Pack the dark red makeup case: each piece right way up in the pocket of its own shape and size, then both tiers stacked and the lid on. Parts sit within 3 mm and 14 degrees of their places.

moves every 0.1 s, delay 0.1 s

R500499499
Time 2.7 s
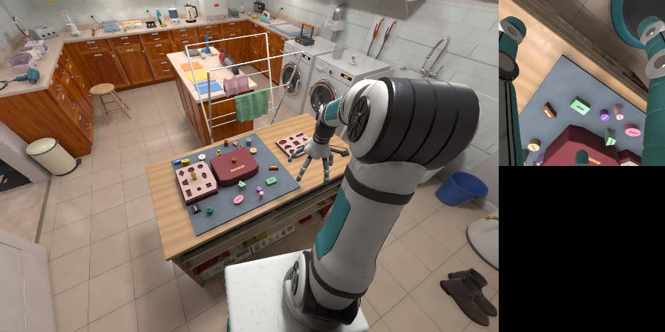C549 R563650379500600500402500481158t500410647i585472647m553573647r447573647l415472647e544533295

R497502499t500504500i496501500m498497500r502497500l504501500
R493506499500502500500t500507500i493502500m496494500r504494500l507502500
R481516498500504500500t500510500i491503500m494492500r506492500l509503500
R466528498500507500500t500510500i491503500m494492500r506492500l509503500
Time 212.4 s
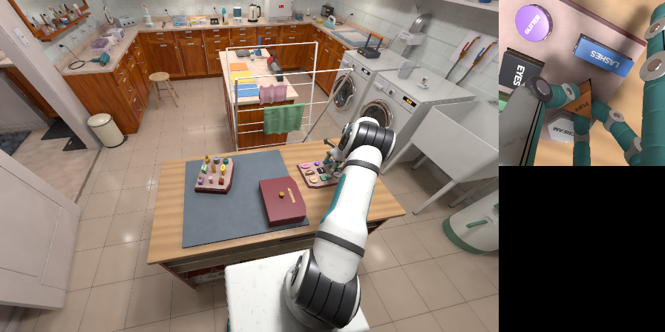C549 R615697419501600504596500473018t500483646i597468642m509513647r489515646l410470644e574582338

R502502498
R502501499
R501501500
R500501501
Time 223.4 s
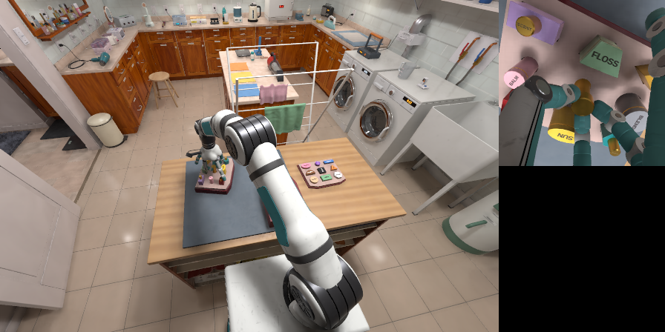C549 R452683407500600500557500582017t500484645i591470644m510514646r491513646l405469643e499571330

R516482500500504500500
R529470500500506500500t500527480l502501501
R541460501500509500500r516477481l503501501
R550458502500511500500
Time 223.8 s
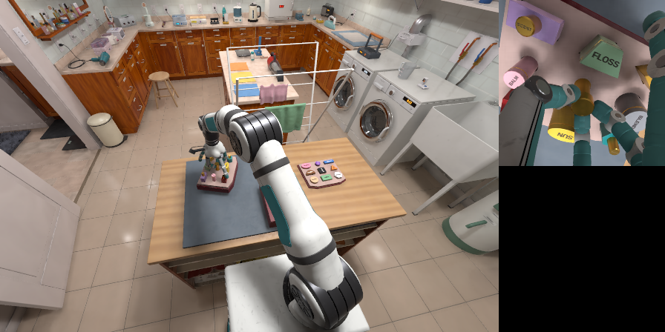C549 R461674408500600500562500578017t500484645i590471645m510514646r491513646l406470643e506562327

R555464503500513500500i499500500l503501501
R557475502500513500500l503501501
R557486502500513500500
R557494502499514499500
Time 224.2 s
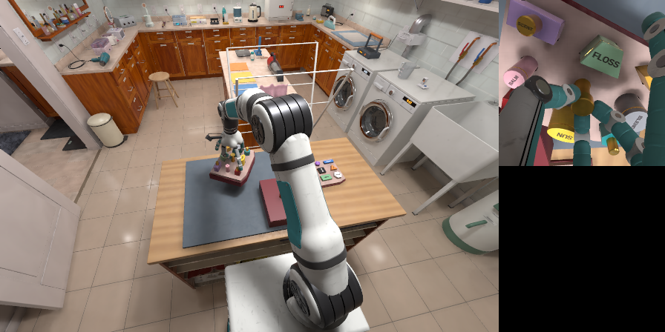C549 R484662409499600500576500565017t500484645i589471645m510514646r491513646l410471645e518552323

R557497503499514499500
R556498503500514500500
R556497502500514500500
R557497502500514499500
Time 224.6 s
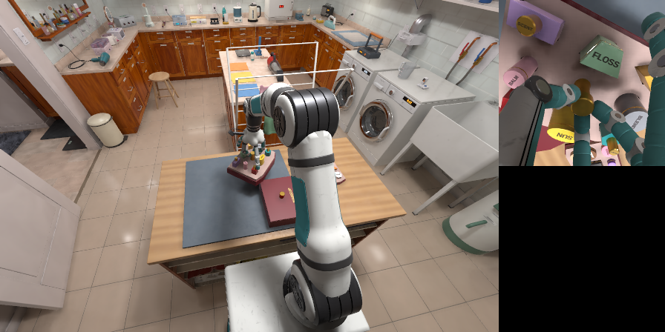C549 R511662410499600499589501545017t500484645i589471645m510514646r491513646l411471645e527550322

R557497502500515499500
R557498502500515499500
R556498502500514500500
R556498502500514500500
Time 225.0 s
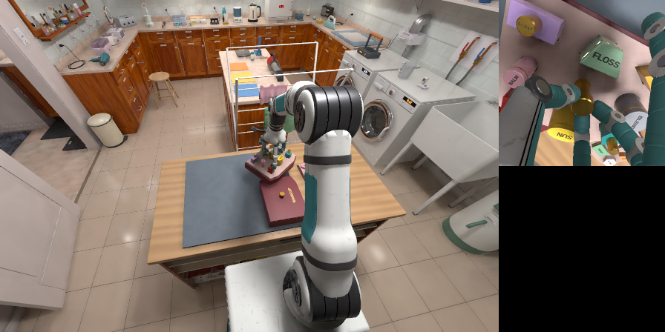C549 R535662412499600499597501524017t500484645i589471645m510514646r491513646l411471645e537549323

R556497502500514499500
R556497502500514499500
R556497503500514499500
R556498503500514499500t500527481m484477482r517478481
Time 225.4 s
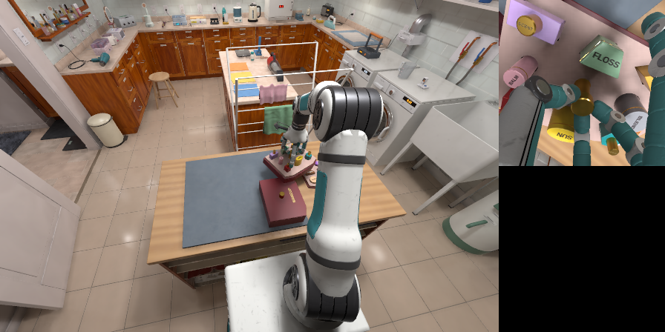C549 R556661413500600499600500506017t500484645i589471645m510514646r490513646l411471645e546551324

R556498502500514500500
R556498502501514500500
R555499502501513499500
R552499502500512499500
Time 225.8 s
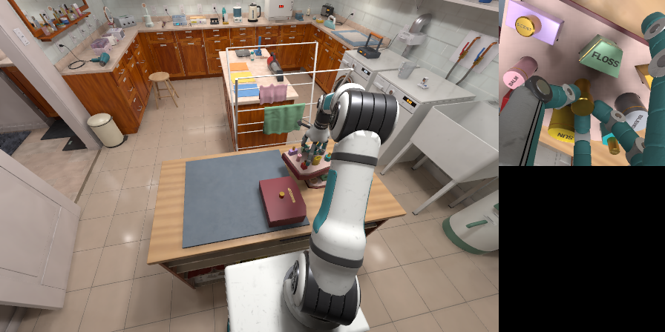C549 R580662414499600500599501485017t500484645i589471645m510514646r491514646l411471645e556555326

R543505501500510499500
R531515500500507499500
R517524500500504500500
R507528500
